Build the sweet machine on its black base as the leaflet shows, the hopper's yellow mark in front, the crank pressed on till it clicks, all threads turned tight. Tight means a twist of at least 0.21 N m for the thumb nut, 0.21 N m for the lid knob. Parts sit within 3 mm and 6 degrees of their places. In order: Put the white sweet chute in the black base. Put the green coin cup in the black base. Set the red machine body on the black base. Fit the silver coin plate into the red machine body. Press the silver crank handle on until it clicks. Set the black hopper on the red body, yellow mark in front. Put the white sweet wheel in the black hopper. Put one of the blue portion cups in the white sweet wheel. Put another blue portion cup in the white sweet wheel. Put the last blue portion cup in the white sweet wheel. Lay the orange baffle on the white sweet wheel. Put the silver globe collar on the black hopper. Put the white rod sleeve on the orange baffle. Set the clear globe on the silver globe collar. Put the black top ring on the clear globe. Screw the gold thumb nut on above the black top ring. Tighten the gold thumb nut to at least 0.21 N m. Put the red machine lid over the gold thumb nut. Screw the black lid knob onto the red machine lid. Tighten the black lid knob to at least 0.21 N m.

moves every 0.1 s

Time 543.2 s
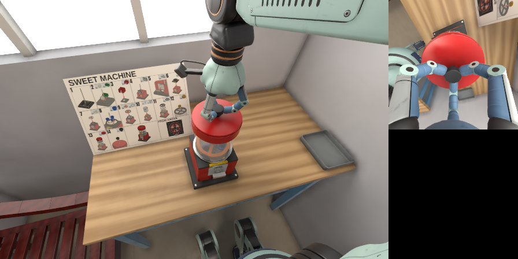C552 R514584330500600500567500574025t500479632i517511632m483510632e550508251

R499499498500555500500
R499499498500556500500
R499499498500556500500
R499499499500556500500
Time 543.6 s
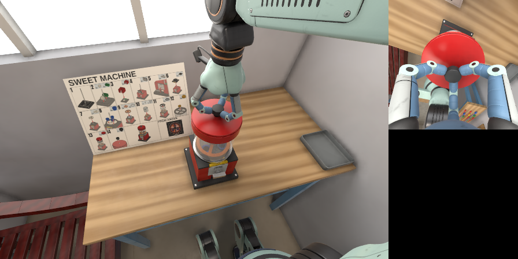C552 R514584330500600500600500500025t500479632i517511632m483510632e550508251

R499499499500555500500t500507496i489493493m510494494
R499499499500556500500t500502499i496498498m504498498
R499499499500553500500t500499500i500501500m499500500
R499501500500532500500t500497500i502502500m497501500
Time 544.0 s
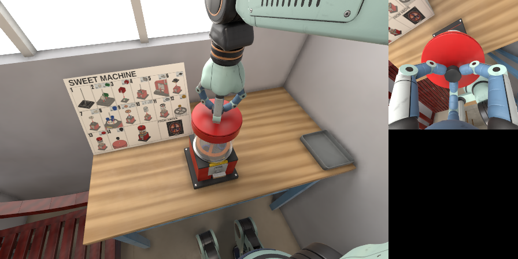C552 R514584330500600500568500427027t500477632i519511633m483511632e550508251

R499502500500508500500t500495500i503503500m495502500
R500502500500479500500t500495500i505503500m494502500
R500501500500456500500t500497500
R500500500500446500500
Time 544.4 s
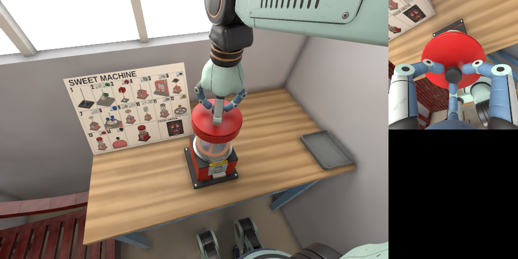C552 R514585330500600500583500445038t500472632i523514633m477513632e550508251

R500500500500444500500t500501500i500500499
R500500500500444500500
R500500500500444500500i500499500
R500500500500444500500
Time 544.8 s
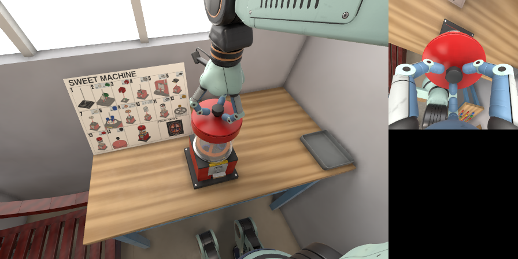C552 R514585330500600500597500524038t500473632i523514632m476514632e550508251

R500500500500444500500
R500500500500444500500
R500500500500444500500
R500500500500445500500
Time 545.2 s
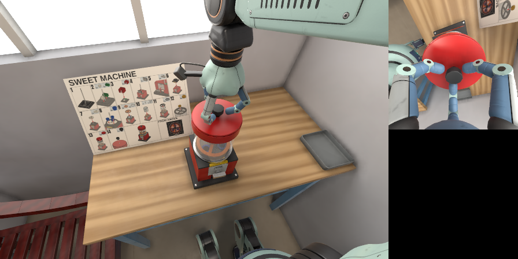C552 R514585330500600500546500589038t500473632i524513633m476514632e550508251

R500500500500445500500
R500500500500445500500
R500500500500444500500
R500500500500445500500
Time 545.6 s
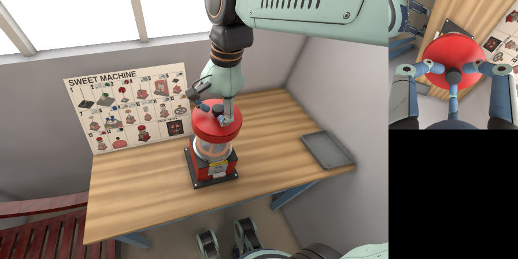C552 R514585330500600500465500594038t500473632i524513633m476514632e550508251

R500500500500445499500
R500500500500444499500
R500500500500444500500
R500500500500445500500
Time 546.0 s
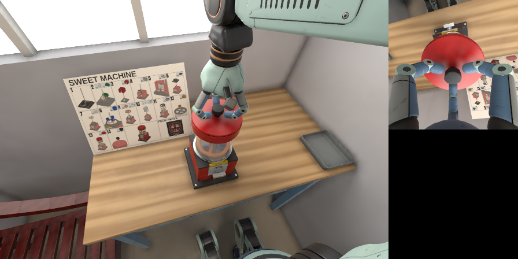C552 R514585330500600500408500538038t500473632i524513633m476514632e550508251

R500500500500444500500
R500500500500445500500
R500500500500445500500
R500500500500444500500
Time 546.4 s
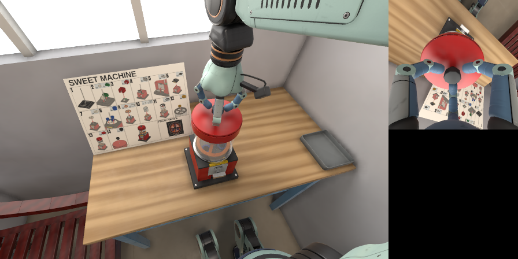C552 R514585330500600500410500457038t500473632i524513633m476514632e550508251

R500500500501444500500
R500500500501444500500
R500500500500444499500t500504500i495498500m504498500
R500500500500444499500
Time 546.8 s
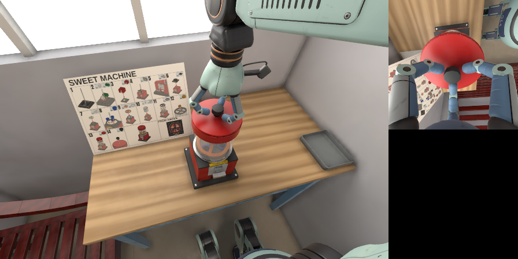C552 R514585330500600500471500404037t500474632i523513633m477513632e550508251

R500500500500448500500t500504500i495498500m504498500
R500500500500468500500t500498500i495497500m504498500
R500500500500488500500i496497500m504498500
Ri500499499m504498500
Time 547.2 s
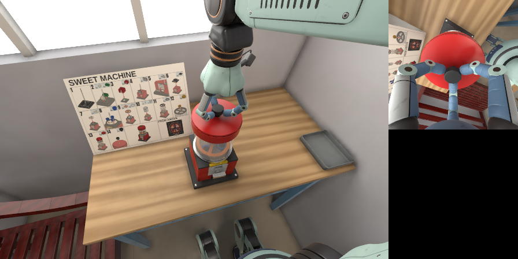C552 R514585330500600500521500402029t500475632i518511634m481511633e550508251

Rt500502499i497497497m502499498
Rt500507497i491494494m508496495
Rt500511495i485491490m513493491
R500500500500504500500t500508496i487492492m511494493
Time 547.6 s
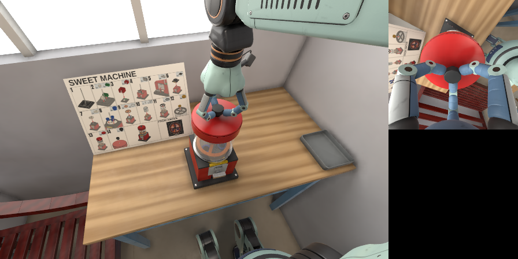C552 R514585330500600500521500402026t500477631i518510632m483510632e550508251

R500500500500523500500t500508496i487492491m511494492
R500500500500544500500
R500499500500554500500
R500499500500555500500t500509495i485492490m513493491
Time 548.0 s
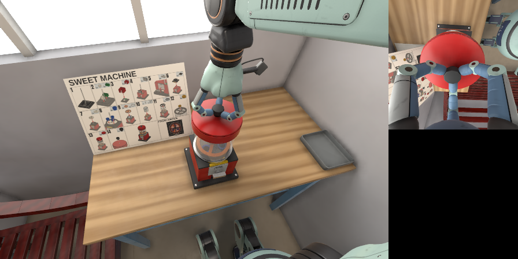C552 R514585330500600500468500405025t500477631i517510632m483510631e550508251

R500500500500556500500t500511494i483491488m515492489
R501499500500556501500t500512493i482490487m516491488
R501499500500556501500
R501499499500556500500
